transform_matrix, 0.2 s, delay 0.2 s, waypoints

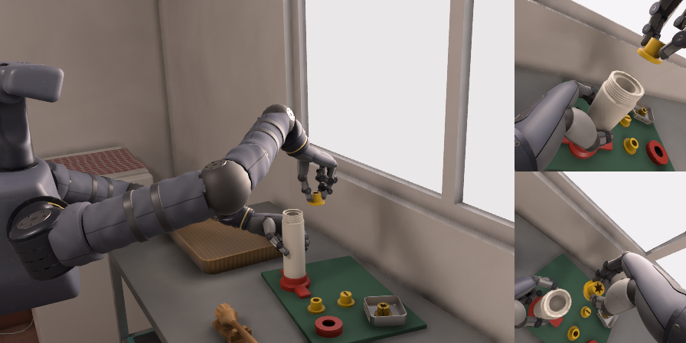R 680 -123 258, 1 -1 -100, 100 7 1, 18, tips 15 29 124, 24 63 126, 6 62 125, -10 42 57, -22 42 51. L 640 -86 116, 15 -85 -50, -98 -17 0, 44, tips 15 -15 124, 24 -72 125, 7 -75 125, -10 -43 56, -22 -42 51. Base. Camera 12 -1266 725, 39 87 -29, 90 -43 -5
right matrix: -0.070 0.998 0.009 0.680 0.998 0.070 -0.006 -0.123 -0.007 0.008 -1.000 0.258; gripper: 0.018; thumb: 0.015 0.029 0.124; index: 0.024 0.063 0.126; middle: 0.006 0.062 0.125; ring: -0.010 0.042 0.057; little: -0.022 0.042 0.051
left matrix: 0.085 -0.985 0.151 0.640 -0.492 -0.173 -0.853 -0.086 0.866 -0.001 -0.500 0.116; gripper: 0.044; thumb: 0.015 -0.015 0.124; index: 0.024 -0.072 0.125; middle: 0.007 -0.075 0.125; ring: -0.010 -0.043 0.056; little: -0.022 -0.042 0.051
base: 0.000 0.000 0.000

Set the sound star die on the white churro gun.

right matrix: -0.071 0.997 0.002 0.638 0.997 0.071 -0.006 -0.086 -0.006 0.002 -1.000 0.247; gripper: 0.004; thumb: 0.017 0.043 0.120; index: 0.023 0.055 0.124; middle: 0.006 0.057 0.123; little: -0.021 0.041 0.052
left matrix: 0.083 -0.985 0.153 0.641 -0.494 -0.174 -0.852 -0.085 0.865 -0.005 -0.501 0.113; gripper: 0.029; thumb: 0.019 -0.061 0.107; index: 0.021 -0.050 0.118; middle: 0.005 -0.053 0.118; ring: -0.010 -0.043 0.055
